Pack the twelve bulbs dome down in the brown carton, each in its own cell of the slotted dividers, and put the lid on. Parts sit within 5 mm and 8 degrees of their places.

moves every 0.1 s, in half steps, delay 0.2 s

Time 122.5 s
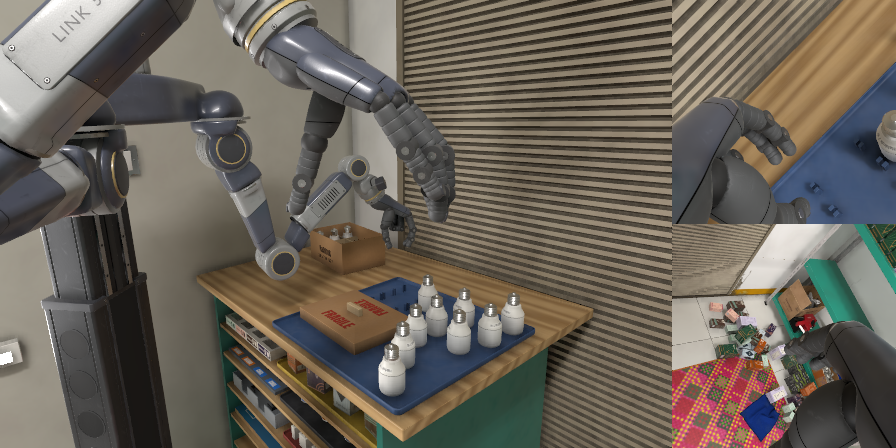C515 R504519340500600500598500478096t515488623i521606624m504606625r487607622l472604602e422516320 L541588530503599488407498462038t515479624i524427625m506427625r490460566l479461560e460588510

L551508417494480495500
L539520433497484494500
L522536461498490496500
L508534485
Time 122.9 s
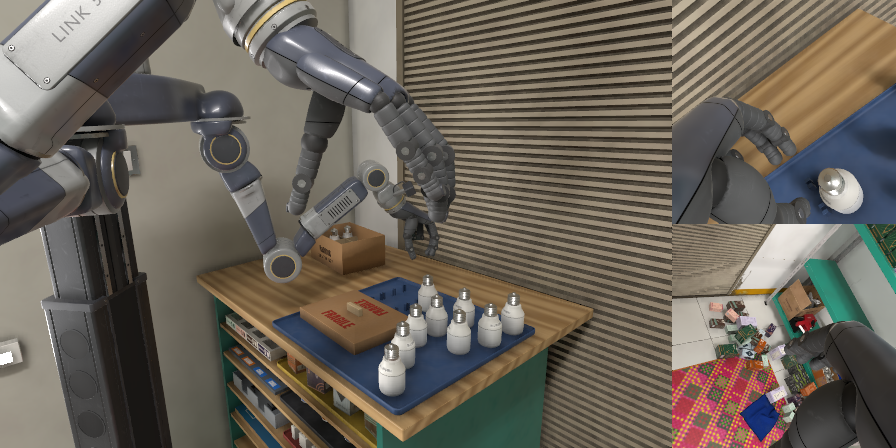C515 R504519340500600500598500478096t515488623i521606624m504606625r487607622l472604602e422516320 L552591512508599486414500450038t515479624i524427625m506427625r490460566l479461560e462587505

L500516497
hold
hold
hold
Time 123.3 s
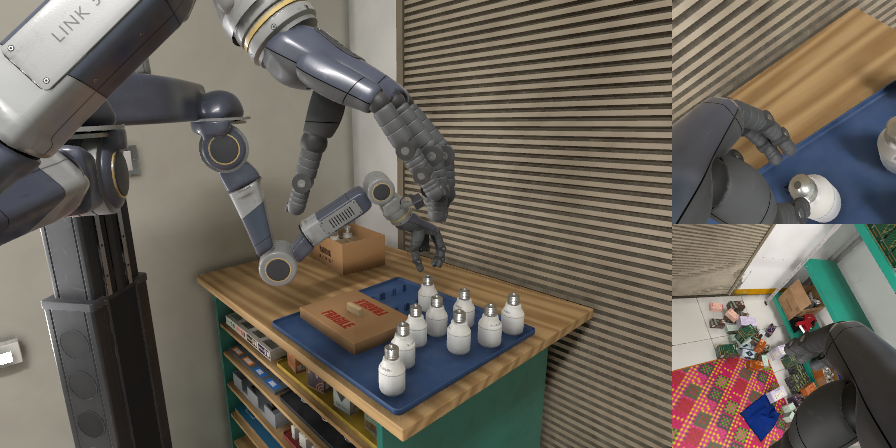C515 R504519340500600500598500478096t515488623i521606624m504606625r487607622l472604602e422516320 L553595510509599486414500448038t515479624i524427625m506427625r490460566l479461560e460588504

L499518501
L497538503
L497542503
L497536503
L499520501
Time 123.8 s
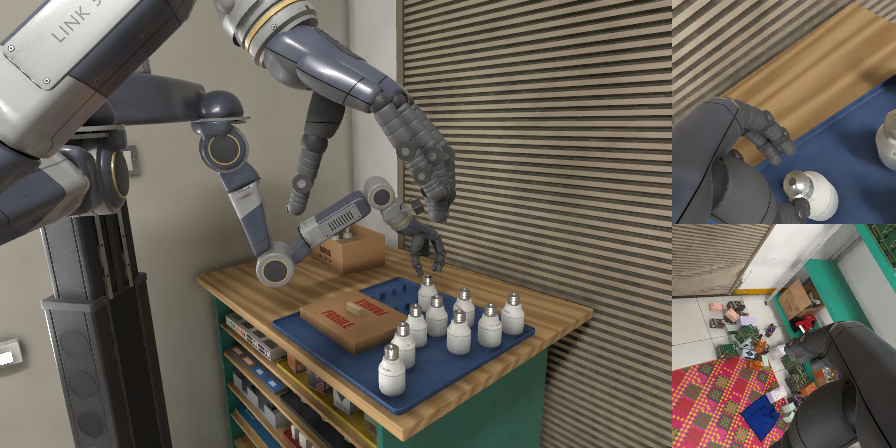C515 R504519340500600500598500478096t515488623i521606624m504606625r487607622l472604602e422516320 L553601510509599486414500448038t515479624i524427625m506427625r490460566l479461560e457589503

L499506501
hold
Lt500496500i500504500m500503500
Lt500488500i500512500m500511500
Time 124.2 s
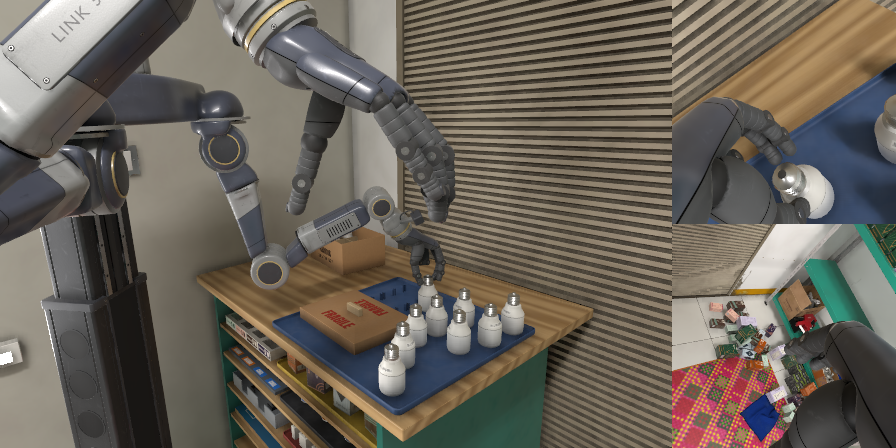C515 R504519340500600500598500478096t515488623i521606624m504606625r487607622l472604602e422516320 L553605510509599486414500448038t515479624i524427625m506427625r490460566l479461560e456590503

Li500512500m500511500
Lt500499500i500501500m500501500
Lt500496499i499501499m500501499r500499499l500500499
Lt501490497i499503498m500503498r500500497l500500497
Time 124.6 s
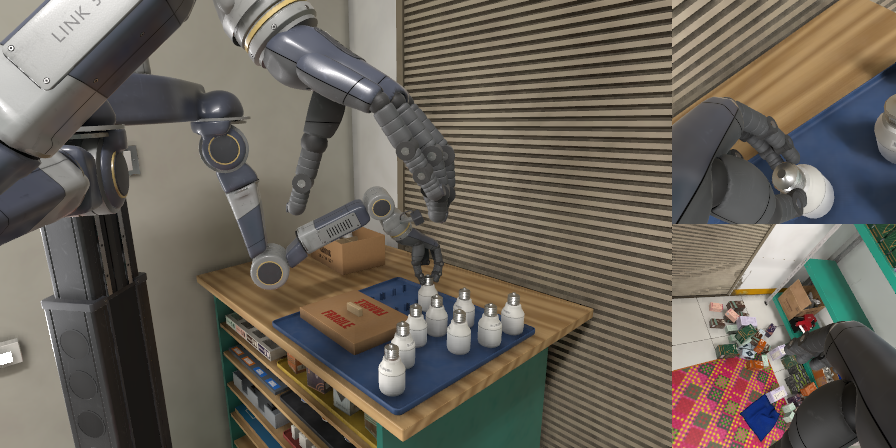C515 R504519340500600500598500478096t515488623i521606624m504606625r487607622l472604602e422516320 L553604510509599486414500448022t515472625i524436626m506434625r490460566l479461560e456590503

Lt501488497i499506498m500506498l501500497
Lr500500497
L499494501t500495499i500503500m500504499r500500497l501499497
L499472501r500500497
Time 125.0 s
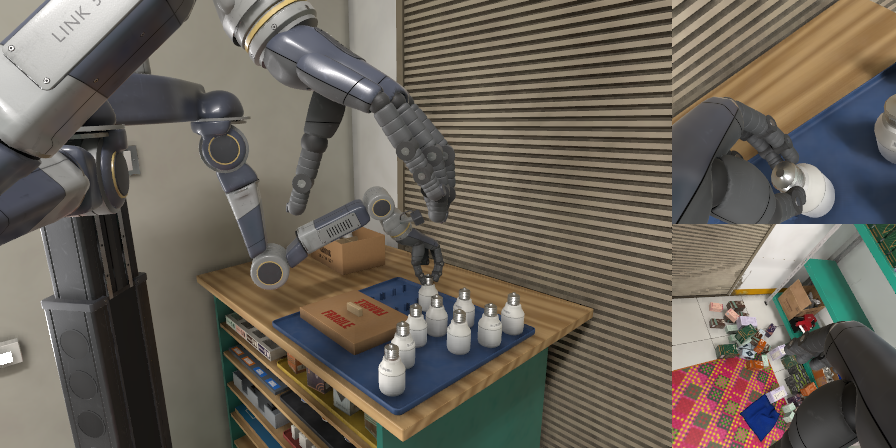C515 R504519340500600500598500478096t515488623i521606624m504606625r487607622l472604602e422516320 L553605510509599486414500448019t515470624i523436625m506434625r490460563l479461557e456590503

L499444501r500500497l500500498e529490515
L499418501r500500497l500500498
L497400506499498501500
L492396517499492501500t500492498i499504499m500505499r499499498l500499498
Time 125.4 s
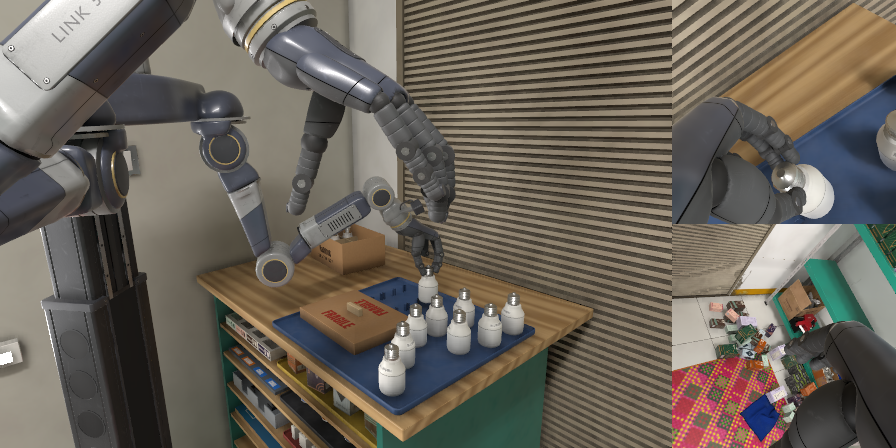C515 R504519340500600500598500478096t515488623i521606624m504606625r487607622l472604602e422516320 L553594510509599486415501448020t515470624i524437625m506434625r491460559l479460554e461588506

L485404535500486500500t500491498
L476436559500476500500t501490497i499505498m500506498
L470468581500466500500t501491498i500504499m500505498r500498499l500499499
L466490588500462500500t501492498i500503499
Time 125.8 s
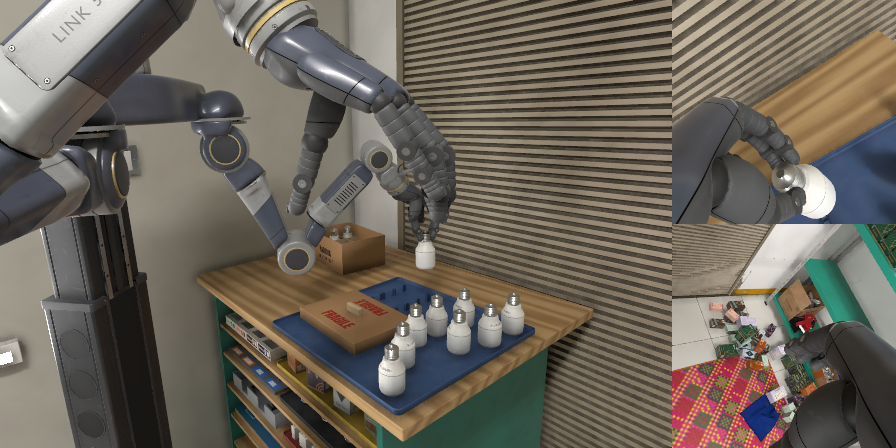C515 R504519340500600500598500478096t515488623i521606624m504606625r487607622l472604602e422516320 L551574517511599487421500439019t515470624i523437625m506435625r490459557l479459552e472582509

L465500590500462500500t500493499m500504499
L466502588500464500500t500493498
L468502587500464500500
L468502589500462500500
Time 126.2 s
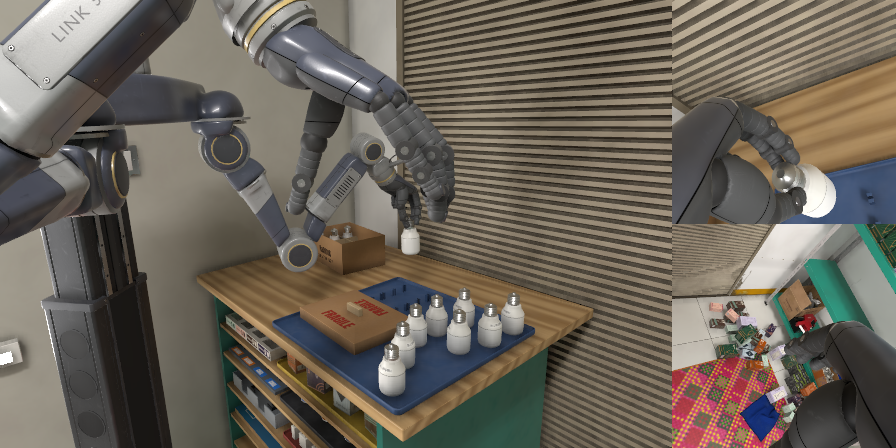C515 R504519340500600500598500478096t515488623i521606624m504606625r487607622l472604602e422516320 L544573537514598490441500419019t515470624i524437625m507435625r490458556l478458551e471582512

L468502589501462501500
L466500588501462501500
L466500588500462500500e501492525
L466502588500462500500
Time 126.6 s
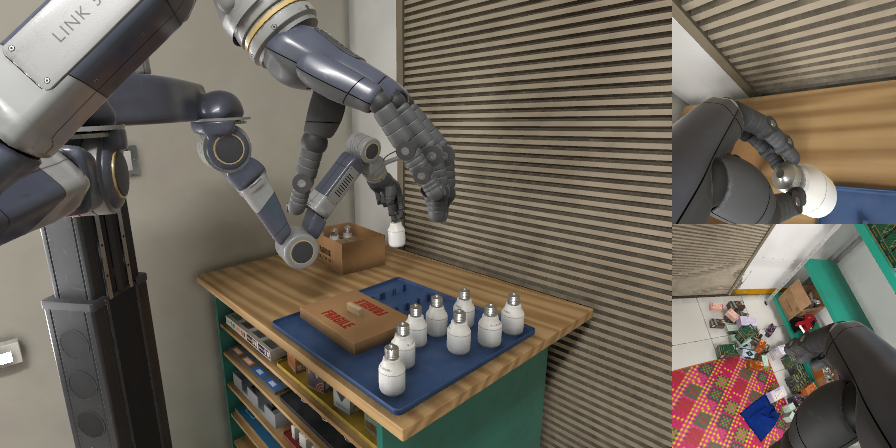C515 R504519340500600500598500478096t515488623i521606624m504606625r487607622l472604602e422516320 L537574556516599494467500406019t515470624i524437625m507435625r490458556l478458551e471581515

L468502587500462500500
L468500587501462499500
L468500587503464500500
L468502587501464501500
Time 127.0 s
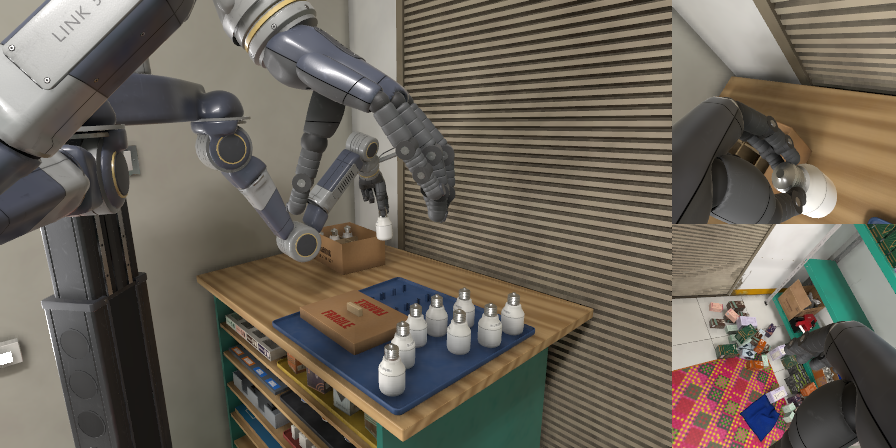C515 R504519340500600500598500478096t515488623i521606624m504606625r487607622l472604602e422516320 L530574576518598499495500400019t515470624i524437625m507435625r490458556l478458551e473579521

L466502588500462500500t501492498m499505498
L466500585500462500500
L466500585500462500500t501491498
L468500587503462500500t500490498i499504499m500506498r500499499
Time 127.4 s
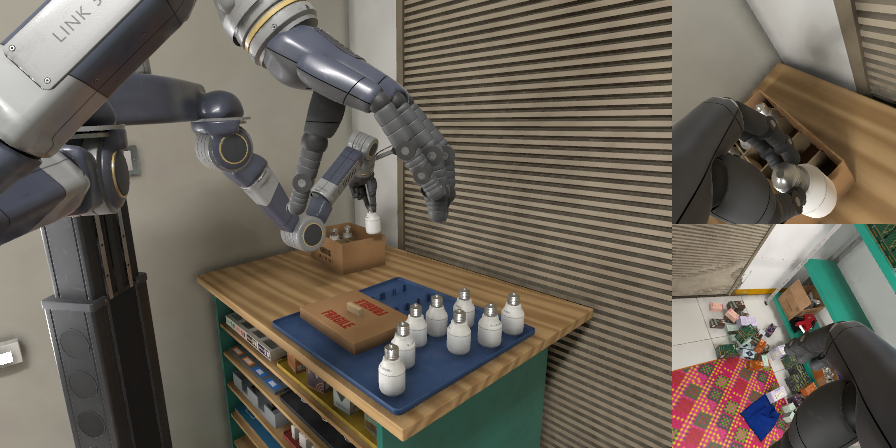C515 R504519340500600500598500478096t515488623i521606624m504606625r487607622l472604602e422516320 L524575595517599503523499403019t515470624i524437625m506435625r490458556l478458551e476574527

L468502587503462500500
L468502587500464500500t500490497
L469500582500466500500
L474498568501470499500
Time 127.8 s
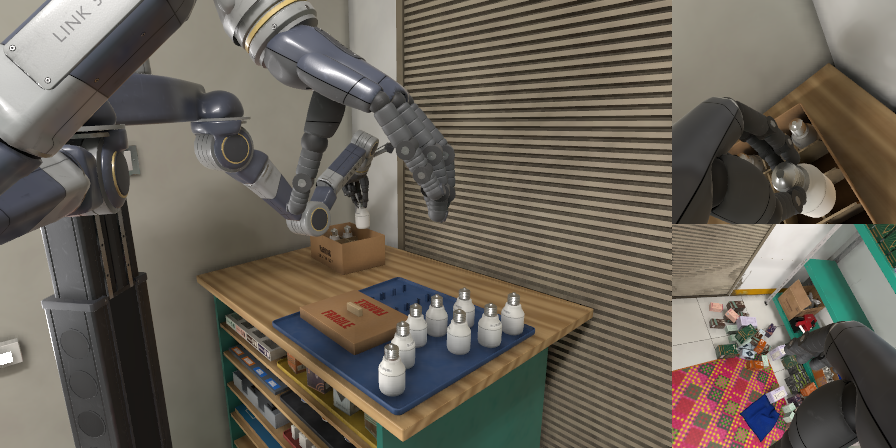C515 R504519340500600500598500478096t515488623i521606624m504606625r487607622l472604602e422516320 L517576615515599508550500413019t515470624i524437625m506435625r490457556l478458551e479566536

L480498549503478500500
L489498525503488500500
L495498506t500492498
L497498497500500500500t500494498i500503499m500505498
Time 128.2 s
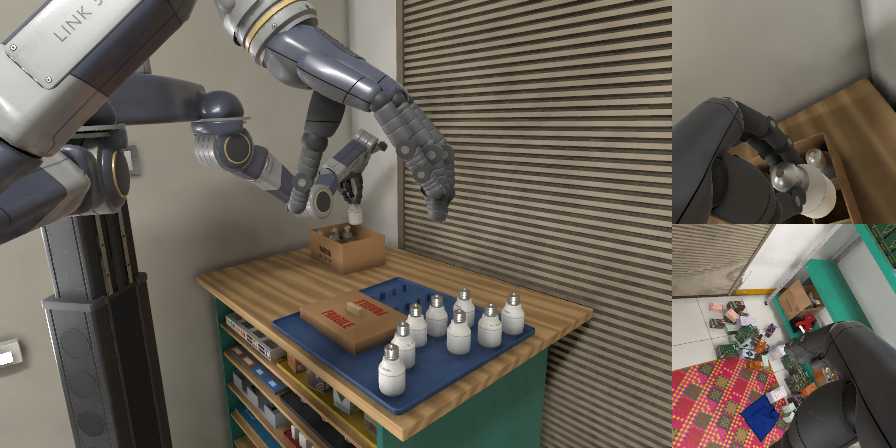C515 R504519340500600500598500478096t515488623i521606624m504606625r487607622l472604602e422516320 L513576626513598511564500423019t515470624i524437625m506435625r490457556l478458551e480558542

hold
L499502499
L502518504500500506500i499502500
L504536504498500511500
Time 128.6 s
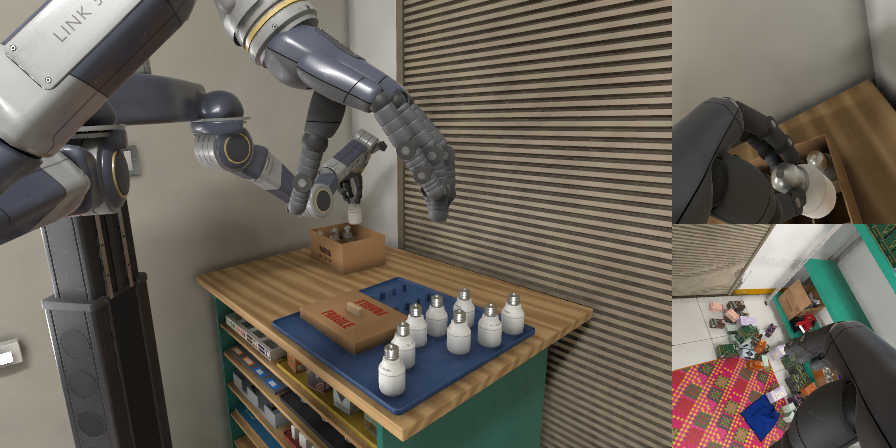C515 R504519340500600500598500478096t515488623i521606624m504606625r487607622l472604602e422516320 L513576626513598511564500423019t515471624i524438625m506435625r490457556l478458551e480559542

L503554503
L500566500500500503500
L497574500
L497572500
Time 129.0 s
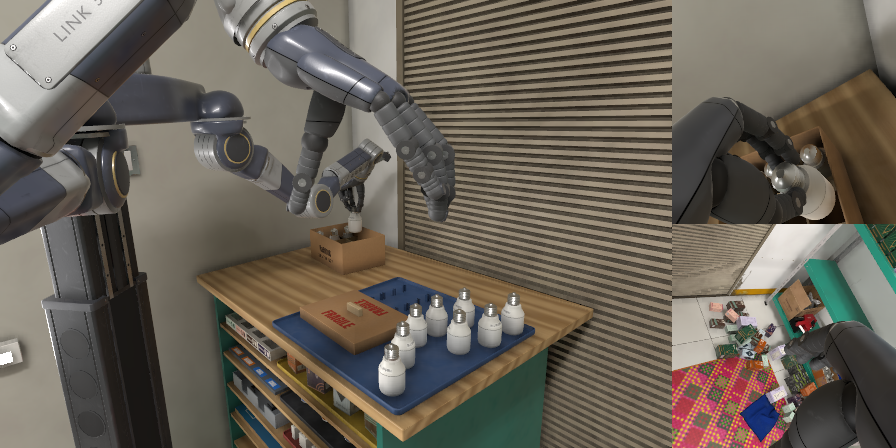C515 R504519340500600500598500478096t515488623i521606624m504606625r487607622l472604602e422516320 L514587627508599510564503423019t515470624i523437625m506435625r490457556l478458551e480560541

L496560499
L497548497
L499534499
L499524499t500494499m500503499
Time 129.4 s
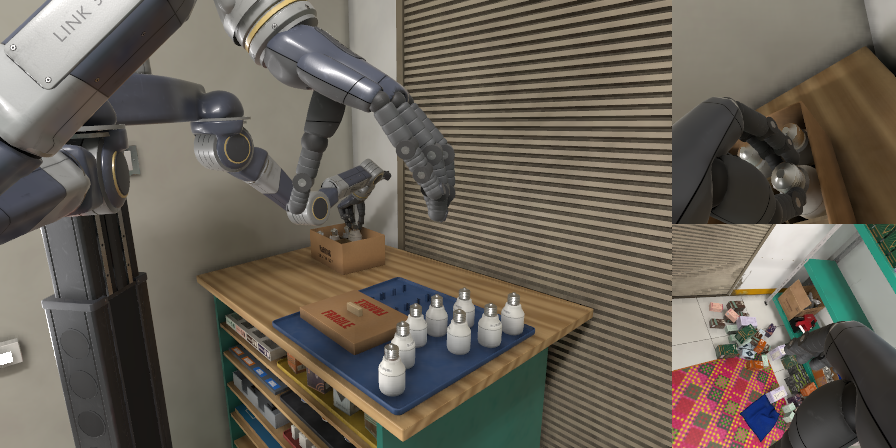C515 R504519340500600500598500478096t515488623i521606624m504606625r487607622l472604602e422516320 L513601627507599510564503423019t515470624i523437625m506435625r490457556l478458551e478564540

L497512500t500498500i500501500m500501500
Lt500501500i500499500m500499500
Lt500502500i500497500m500498500
L499500499t500503500i500496500m500497500
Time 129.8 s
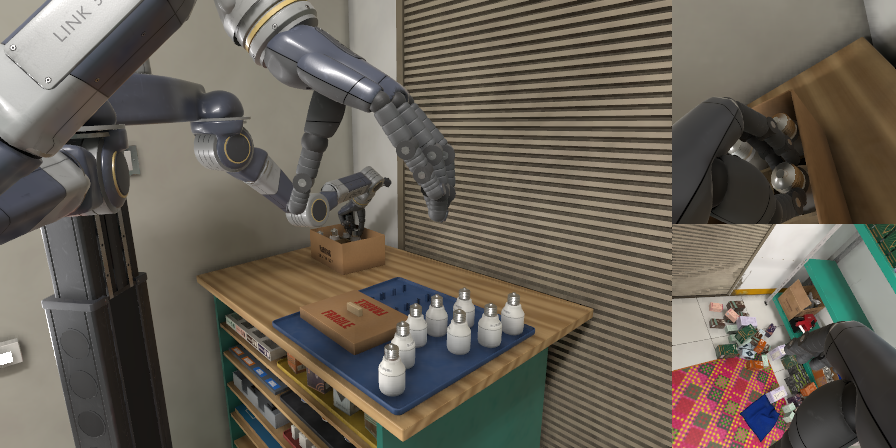C515 R504519340500600500598500478096t515488623i521606624m504606625r487607622l472604602e422516320 L513605627508599511564503423021t515471624i524437626m506434625r490457556l478458551e477564539

hold
Lt500501500i500496500m500499500r500501502l500501501
Lt500501500r500503503l500501504
Lr500502506l500501503
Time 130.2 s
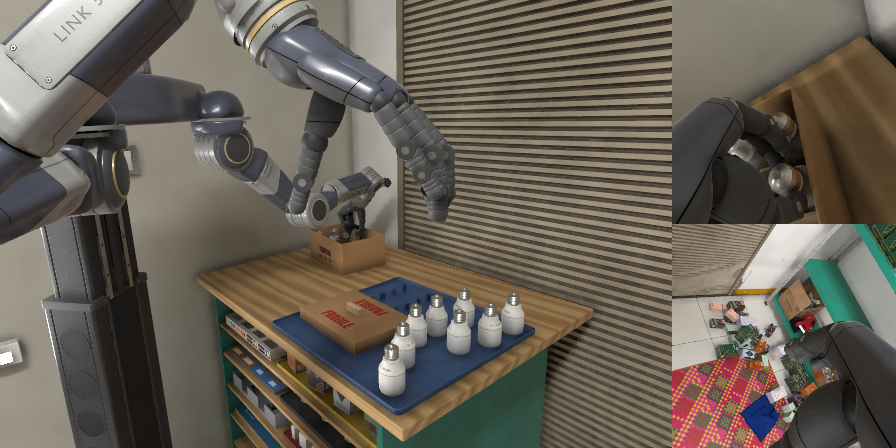C515 R504519340500600500598500478096t515488623i521606624m504606625r487607622l472604602e422516320 L514605627508599510564503423027t515474624i524433626m506432625r490457556l478459551e477564539

Lr500501504l501501505
Lm500499500l500500503
Lr500500502l500500503
Lr500500502
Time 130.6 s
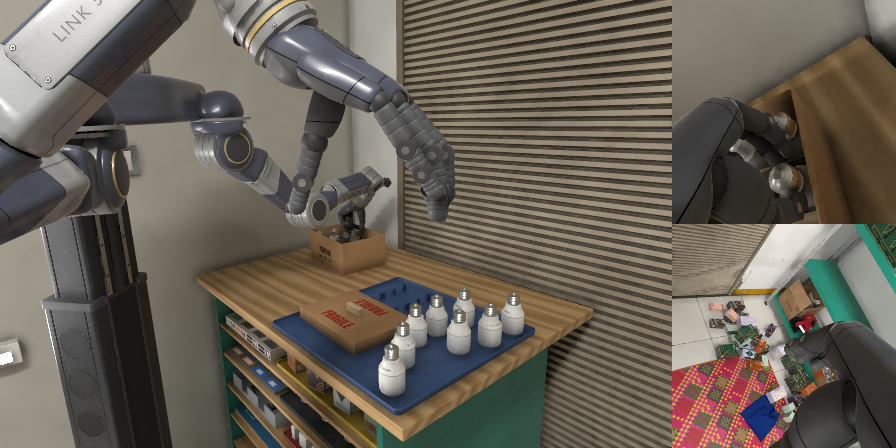C515 R504519340500600500598500478096t515488623i521606624m504606625r487607622l472604602e422516320 L514605627508599510564503423028t515474624i524431625m506432625r490459561l478460557e477564539

Lr500500502
Lr500500502l501500501
L497494500r500500502
L497472500r500500502l500501501
L498446496t500505500i500496500m500496500l500501501
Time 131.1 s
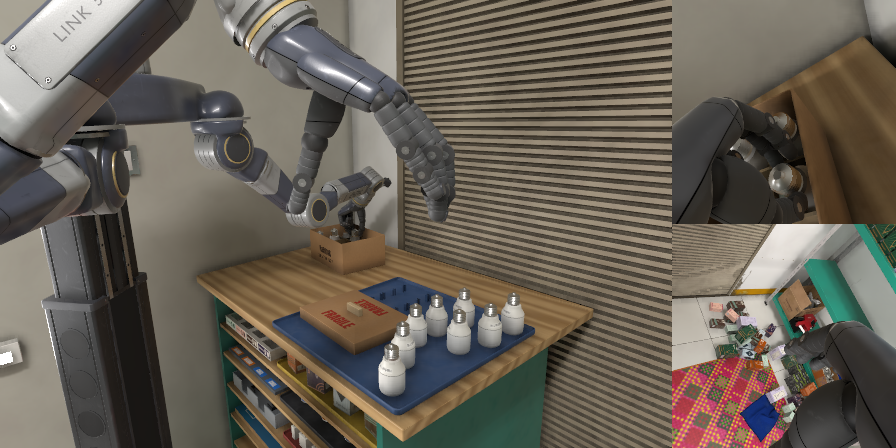C515 R504519340500600500598500478096t515488623i521606624m504606625r487607622l472604602e422516320 L514604627508599510564503423029t515475624i524431625m506431625r490460565l479460559e477564539

L507430477500504500500
L516426455499510501500e505508488
L526452429499516501500e501524472
L533482409499518501500
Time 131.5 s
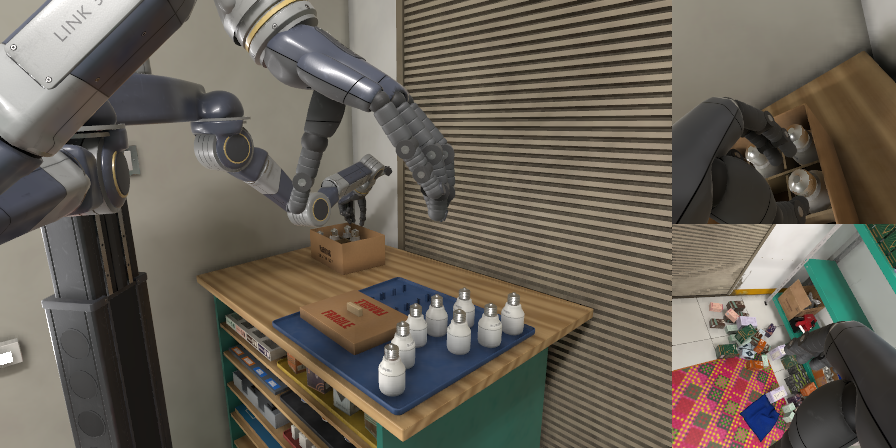C515 R504519340500600500598500478096t515488623i521606624m504606625r487607622l472604602e423516320 L515591622508599510561503421037t515479624i524427626m506427625r490460566l478461560e478564538

L539496400497520503500
L540500399496522502500
L540500399496522502500
L539500400497520503500
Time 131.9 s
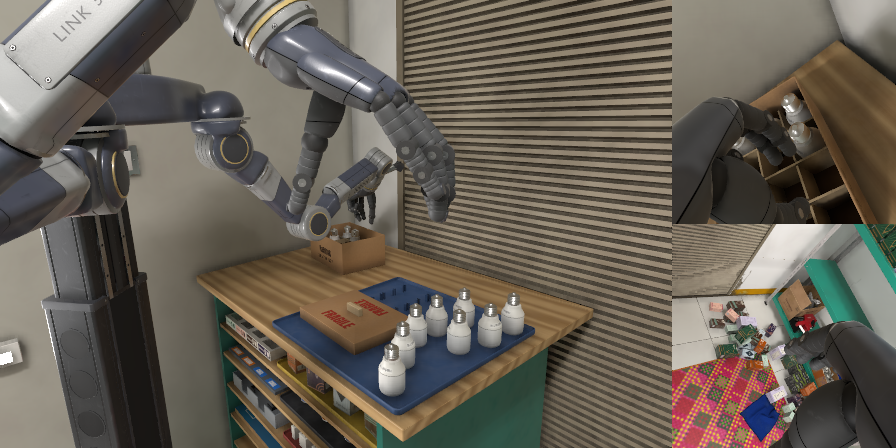C515 R504519340500600500598500478096t515488623i521606624m504606625r487607622l472604602e423516320 L524588601508599508548503413037t515479624i524427626m506427625r490460566l478461560e478572528

L539500400497520503500
L539500400497522503500
L539500400497522503500
L537500402499520501500
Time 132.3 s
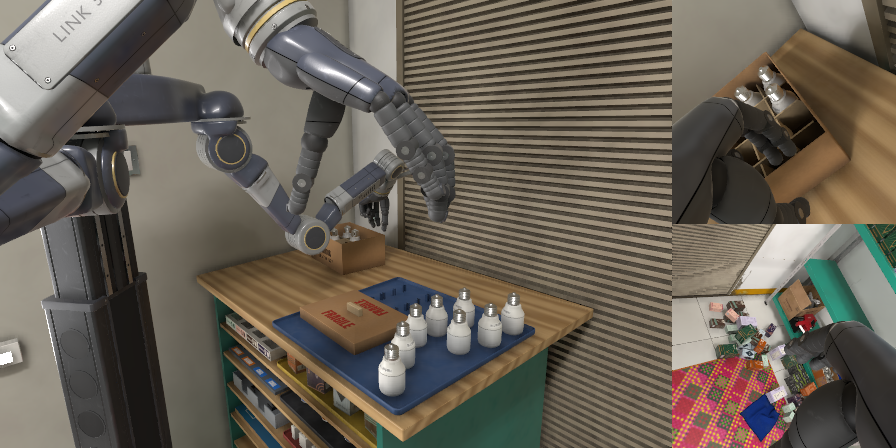C515 R504519340500600500598500478096t515488623i521606624m504606625r487607622l472604602e422516320 L533588579507600505534503406037t515479624i524427626m506427625r490460566l478461560e478577518

L537500402499520501500
L539498403497520503500
L540498402497522503500e510498477
L540500402497522503500
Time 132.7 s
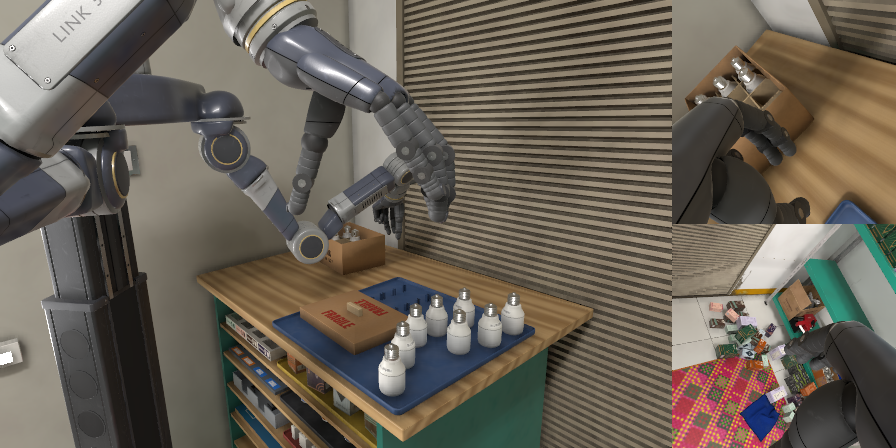C515 R504519340500600500598500478096t515488623i521606624m504606625r487607622l472604602e422516320 L542588557506600504519502402037t515479624i524427626m506427625r490460566l478461560e478578511

L539500400497520503500
L539498400499520501500
L539498403499522501500
L539500403497522503500
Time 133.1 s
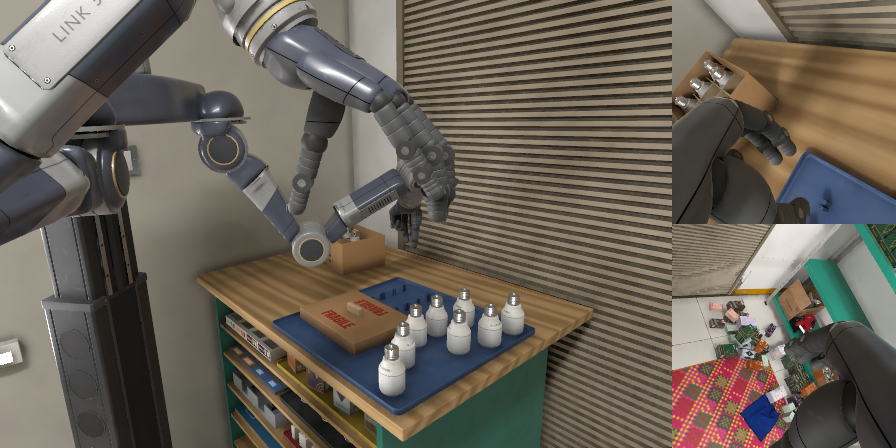C515 R504519340500600500598500478096t515488623i521606624m504606625r487607622l472604602e422516320 L551588534504600502503502400037t515479624i524427626m506427625r490460566l478461560e481577505

L539500403497520503500
L539498403499520501500
L539500400499522501500
L539500400499522501500
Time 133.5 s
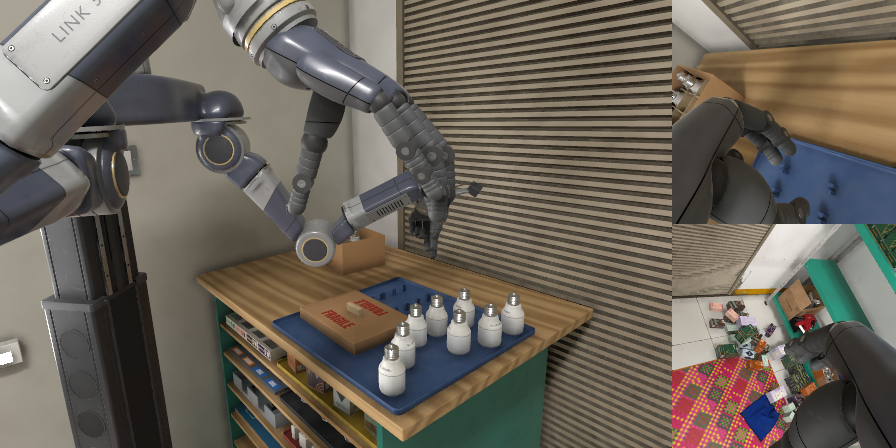C515 R504519340500600500598500478096t515488623i521606624m504606625r487607622l472604602e422516320 L559589512502600501487501401037t515479624i524427626m506427625r490460566l478461560e486574497

L539502403499520501500
L535510410499520501500
L522528439499514501500
L510540471
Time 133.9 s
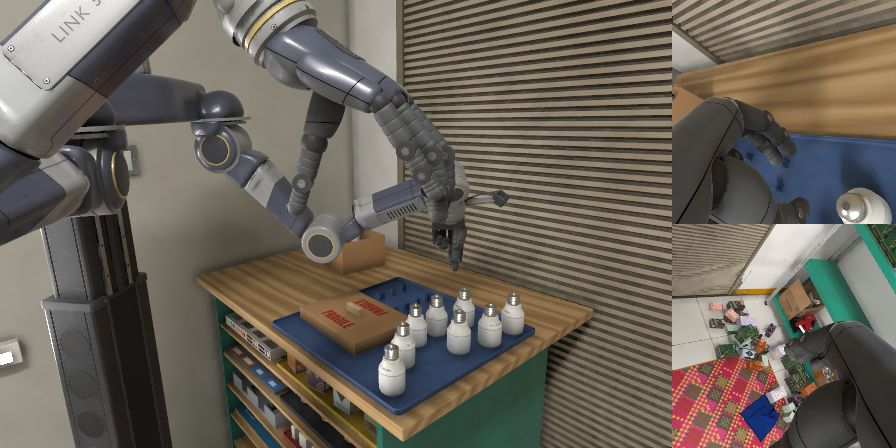C515 R504519340500600500598500478096t515488623i521606624m504606625r487607622l472604602e422516320 L568590491500600500471501404037t515479624i524427626m506427625r490460566l478461560e491568489

L504528493499502499500
hold
L497500503
hold
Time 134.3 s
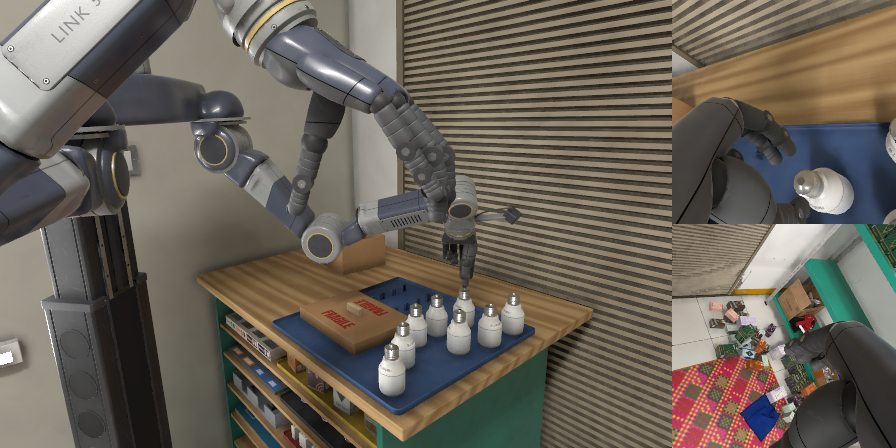C515 R504519340500600500598500478096t515488623i521606624m504606625r487607622l472604602e422516320 L570595487500600500468500405037t515479624i524427626m506427625r490460566l478461560e490569487

hold
hold
L499500504
L497500506
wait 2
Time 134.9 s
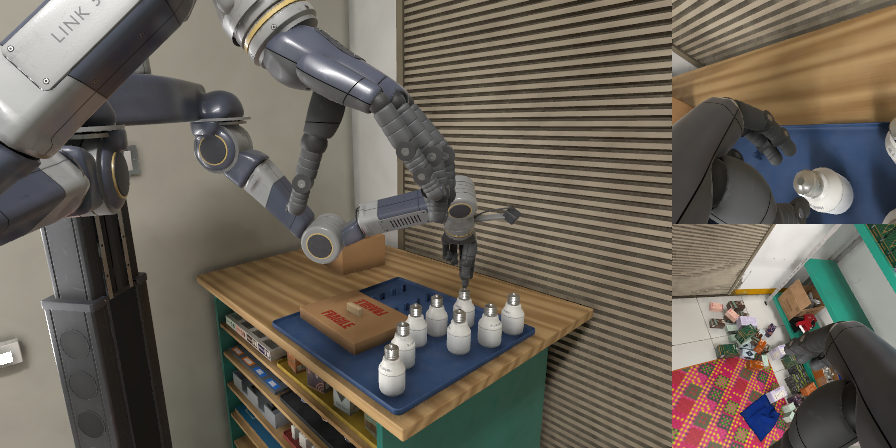C515 R504519340500600500598500478096t515488623i521606624m504606625r487607622l472604602e422516320 L570596487500600500468500405037t515479624i524427626m506427625r490460566l478461560e490569487

hold
L497518503
L497536503
L499542501
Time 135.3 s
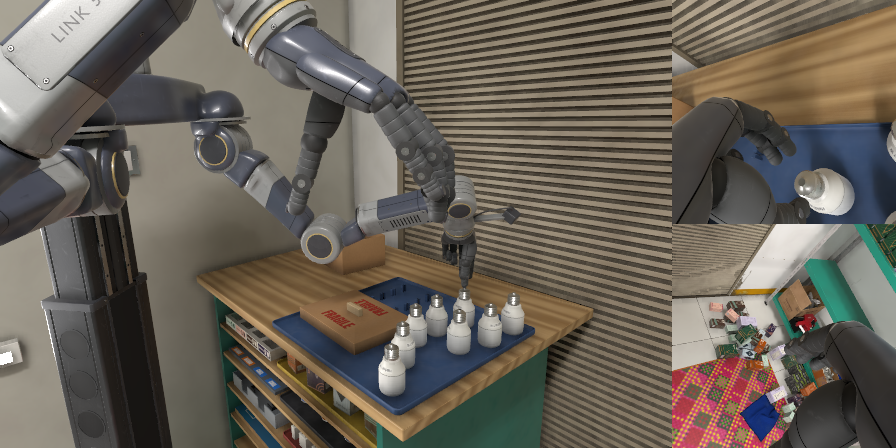C515 R504519340500600500598500478096t515488623i521606624m504606625r487607622l472604602e422516320 L570597487500600500468500405037t515479624i524427626m506427625r490460566l478461560e490569487

L499534501
L499520501
hold
hold
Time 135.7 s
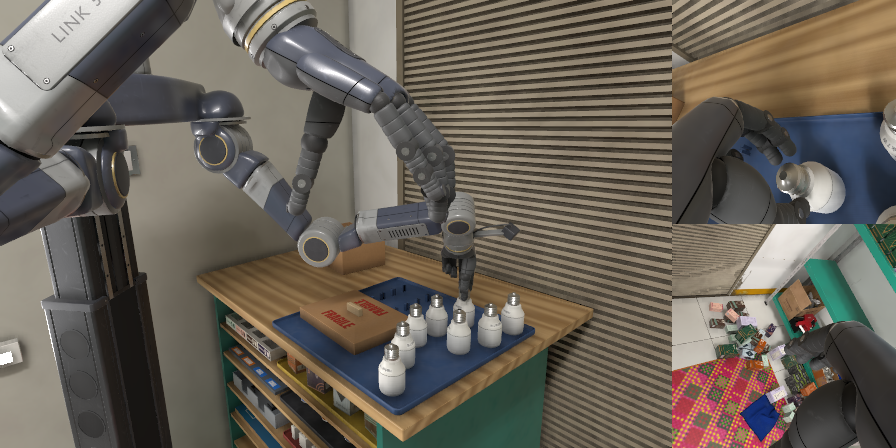C515 R504519340500600500598500478096t515488623i521606624m504606625r487607622l472604602e422516320 L570605487500600500468500405037t515479624i524427626m506427625r490460566l478461560e488571487

Lt500496500i500505500m500504500
Lt500488500i500512500m500512500
Lm500512500
Lt500496499i500502499m500501499
Lt501493498i499502498m500502498r500500497l500500498
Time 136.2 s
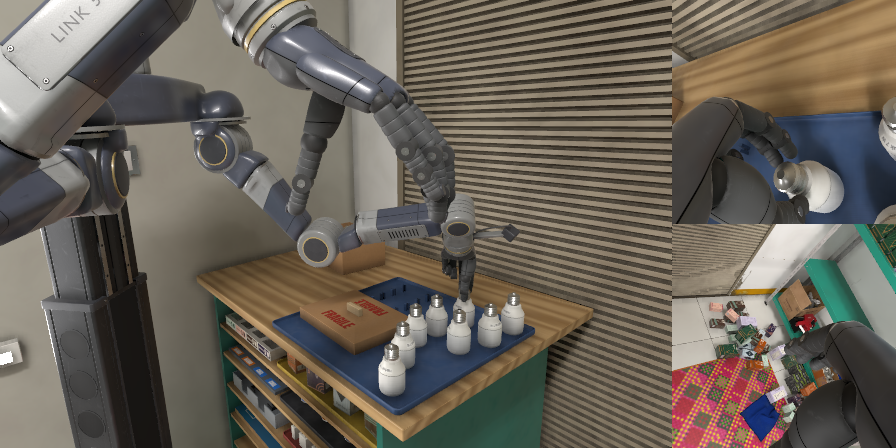C515 R504519340500600500598500478096t515488623i521606624m504606625r487607622l472604602e422516320 L570605487500600500468500405023t515472624i524435626m506434626r490460566l478461560e488571487

Lt501489497i499504498m500503498l501500497
Lm500505499r500500497
Lr500500497l501499497
L497494503i499506499m500505498r500500497
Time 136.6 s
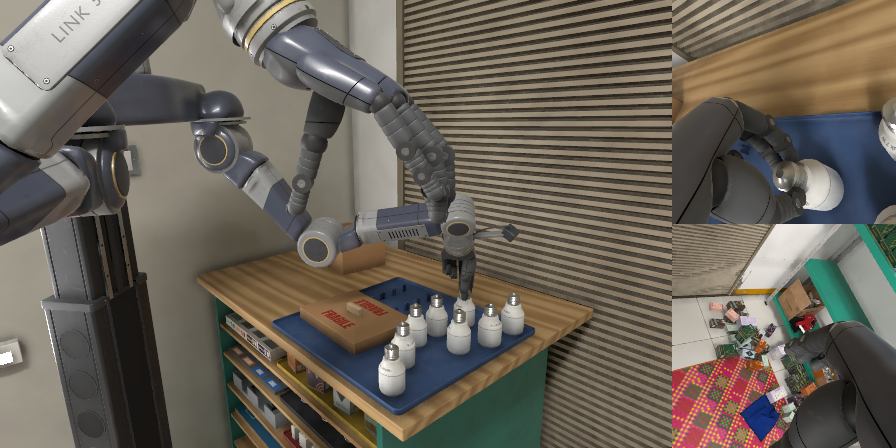C515 R504519340500600500598500478096t515488623i521606624m504606625r487607622l472604602e422516320 L570605487500600500468500405020t515470624i523435625m506435625r490460563l479461557e488571487

L497474503r500500497l500500498
L499446501r500500497l500500498
L499420501e524474503
L496402504i500505499r500499498l500499498
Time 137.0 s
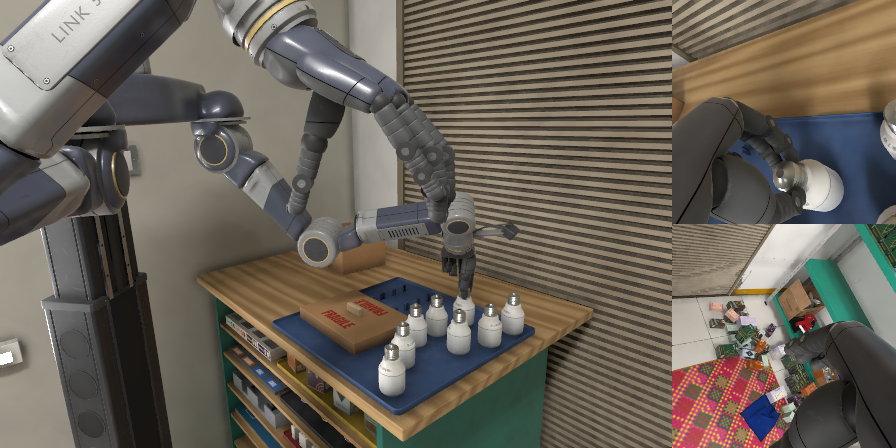C515 R504519340500600500598500478096t515488623i521606624m504606625r487607622l472604602e422516320 L570601487500600500468500405019t515470624i523436625m506435625r490460560l479460554e489570487

L491398516
L483404531
L470434557r499499499l500499499
L458464583
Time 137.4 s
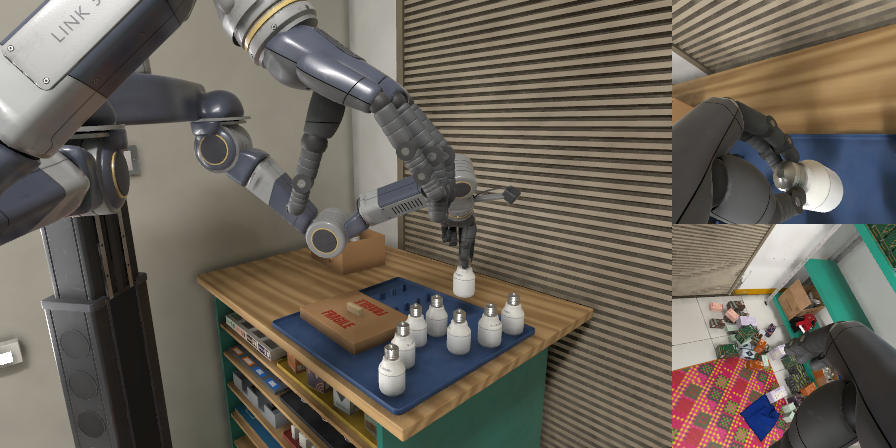C515 R504519340500600500598500478096t515488623i521606624m504606625r487607622l472604602e422516320 L569580489500600500468500405019t515470624i524436625m506435625r491459558l479459552e494564489

L450488595e474534535
L450498598500502500500r500499499e468536533
L448502596
L450502595
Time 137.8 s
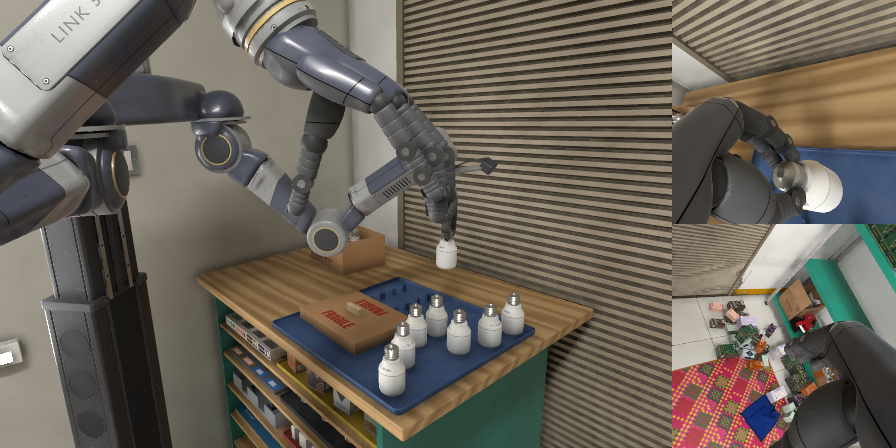C515 R504519340500600500598500478096t515488623i521606624m504606625r487607622l472604602e422516320 L560573506501600500468500405019t515470624i524436625m506435625r490458557l478458551e489571497

L450502595
L448502596
L448502596
L450502595
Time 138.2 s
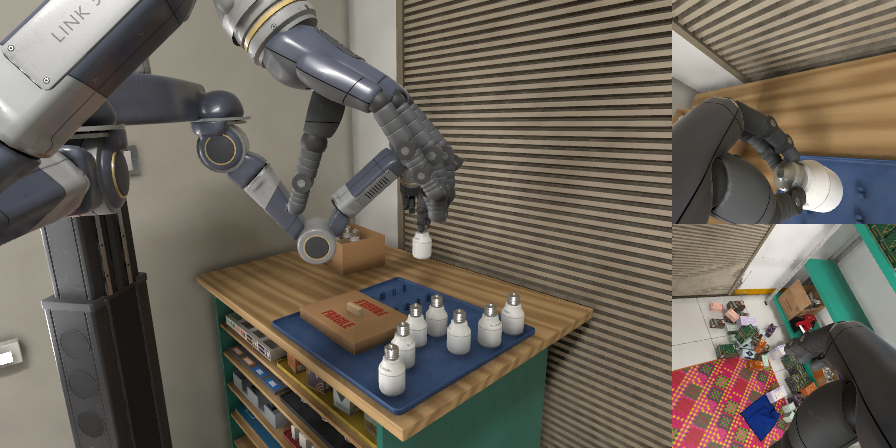C515 R504519340500600500598500478096t515488623i521606624m504606625r487607622l472604602e422516320 L549573527501600500467500405019t515470624i524436625m506435625r490458556l478458551e482576505

L450502595501502501500
L450502595
L450500595
L450500595
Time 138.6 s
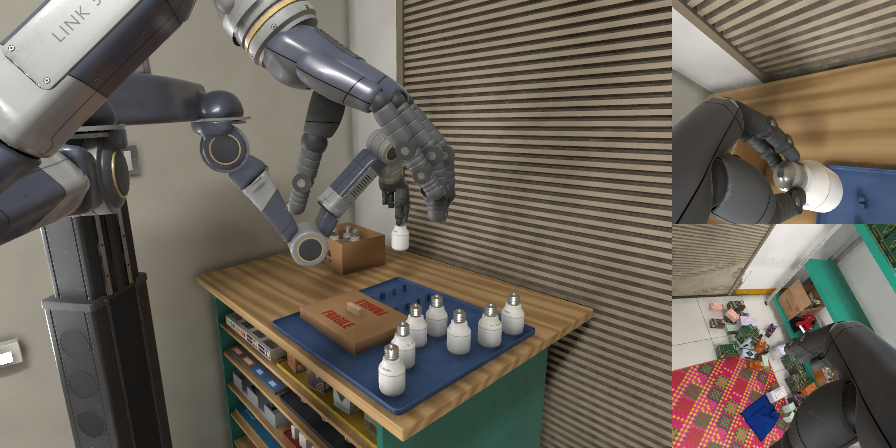C515 R504519340500600500598500478096t515488623i521606624m504606625r487607622l472604602e422516320 L538574548500600500466500406019t515470624i524436625m506435625r490458556l478458551e476579512

L448502596
L448502596500500500500
L448502593e483498536
L448500593
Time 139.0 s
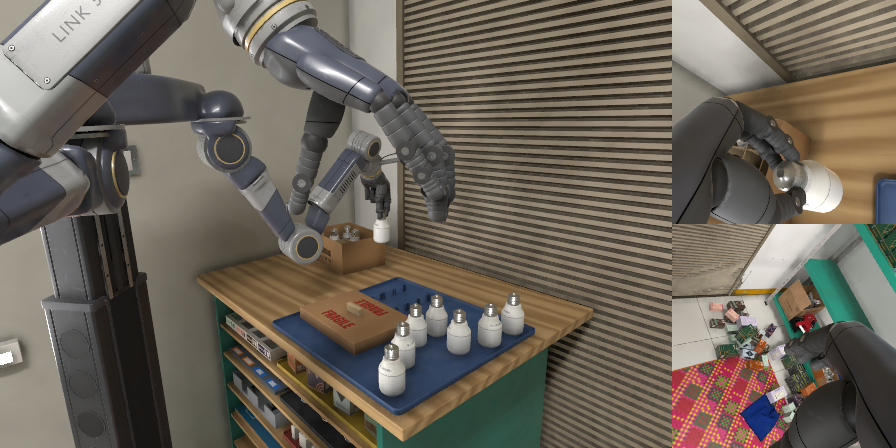C515 R504519340500600500598500478096t515488623i521606624m504606625r487607622l472604602e422516320 L527575569500600500466500406019t515470624i524436625m506435625r490458556l478458551e472580518

L450500595
L450500595
L448502593
L448502593501502499500
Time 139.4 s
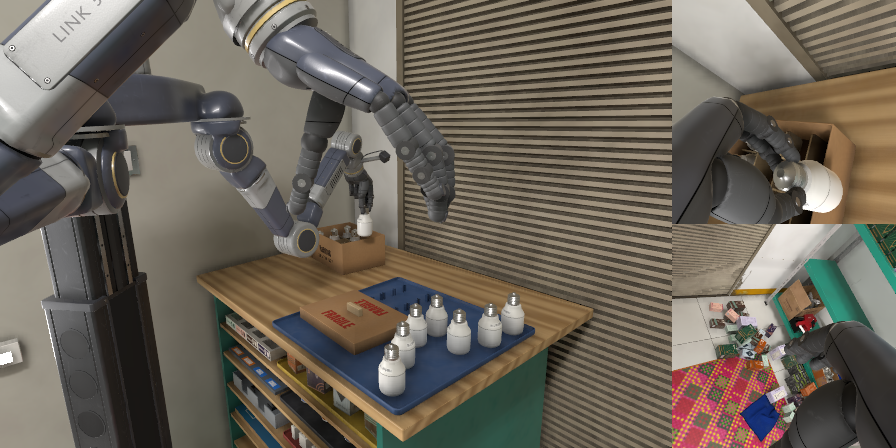C515 R504519340500600500598500478096t515488623i521606624m504606625r487607622l472604602e422516320 L517575590500600500466499406019t515470624i524436625m506435625r490458556l478458551e470578527

L450500592
L452500589
L459500573
L469500553
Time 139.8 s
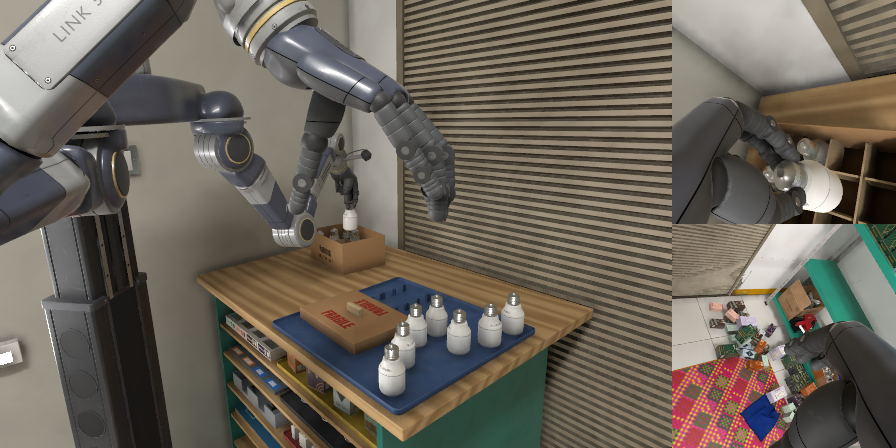C515 R504519340500600500598500478096t515488623i521606624m504606625r487607622l472604602e423516320 L506575610500600500465500406019t515470624i524436625m506435625r490458556l478458551e468573536

L483498528
hold
L499498499
hold
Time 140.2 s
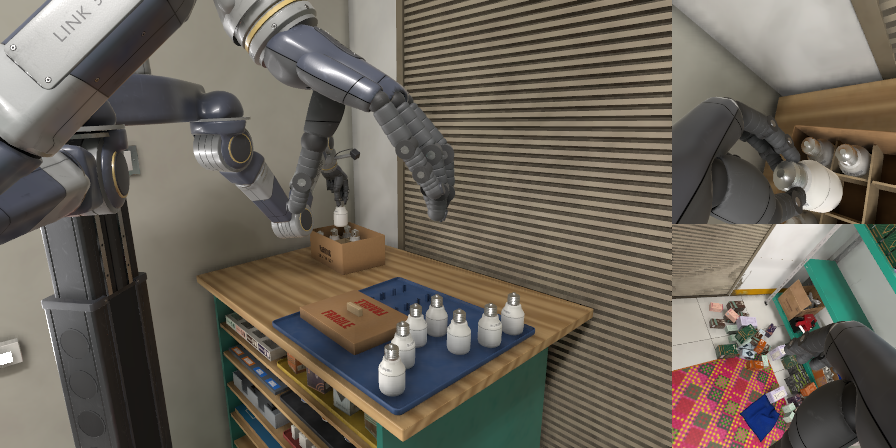C515 R504519340500600500598500478096t515488623i521606624m504606625r487607622l472604602e423516320 L501576620500600500465500406019t515470624i524436625m506435625r490458556l478458551e467571540

hold
hold
hold
L499498499
Lt500490497m500504499
